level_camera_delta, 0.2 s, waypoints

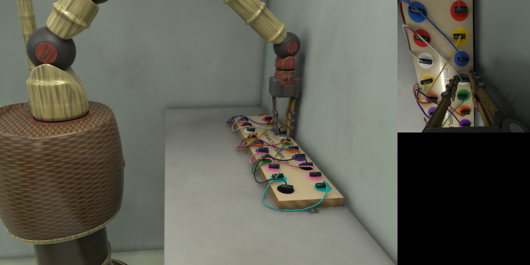R 284 423 1080, 4 100 0, 100 -4 9, 28. Base. Camera 475, 0 37 93, 100 0 0

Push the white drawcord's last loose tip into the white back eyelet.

R498483505500500500486 B500501500
